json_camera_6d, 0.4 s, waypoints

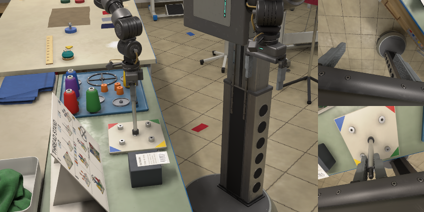R -104 -37 1767, 4 88 47, -7 -47 88, 15. L 321 -81 1351, 3 88 47, -61 -35 71, 110. Base. Camera 984, -3 -88 -47
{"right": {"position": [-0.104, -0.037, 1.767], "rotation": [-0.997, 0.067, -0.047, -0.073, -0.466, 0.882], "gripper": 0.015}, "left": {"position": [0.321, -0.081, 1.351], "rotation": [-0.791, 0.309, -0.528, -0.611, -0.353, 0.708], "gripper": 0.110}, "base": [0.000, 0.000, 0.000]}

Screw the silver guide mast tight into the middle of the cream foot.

{"right": {"position": [-0.103, -0.036, 1.767], "rotation": [-0.670, -0.325, 0.668, 0.742, -0.337, 0.580], "gripper": 0.000}, "left": {"position": [0.321, -0.081, 1.352], "rotation": [-0.791, 0.310, -0.528, -0.611, -0.353, 0.708], "gripper": 0.110}, "base": [0.000, 0.000, 0.000]}
